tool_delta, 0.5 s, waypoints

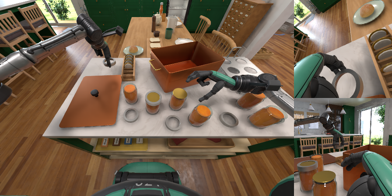R 209 311 287, -78 60 -18, -54 -49 68, 84, tips 15 -3 124, 24 96 125, 7 96 126, -10 40 66, -21 39 60. L -218 315 511, 0 100 1, 31 1 -95, 63, tips 14 -9 124, 24 -87 125, 7 -86 125, -10 -42 57, -22 -41 51. Base. Head 0 43. Camera 416, 0 79 61, 100 0 0

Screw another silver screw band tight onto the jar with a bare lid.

R480506531520530557499t500500500i500500500m500500500r500500500l500500500 L582662435499500490485t501484499i499509500m500508499r500500500l501500501
